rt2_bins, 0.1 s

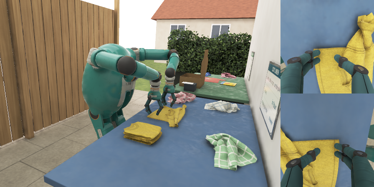R 369 -92 857, 1 0 -100, -100 0 -1, 36, tips 0 -27 145, 12 26 147, -12 26 147. L 395 126 859, 2 2 -100, 97 -26 1, 35, tips 0 27 145, 12 -26 146, -12 -26 147. Base. Camera 794 -1176 1290, -42 87 -26, 89 45 4

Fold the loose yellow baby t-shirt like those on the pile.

0 127 128 123 128 128 128 183 128 128 128 128 128 128 128 128 128 128 128 124 128 128 128 183 128 128 128 128 128 128 128 128 128 128 128 128
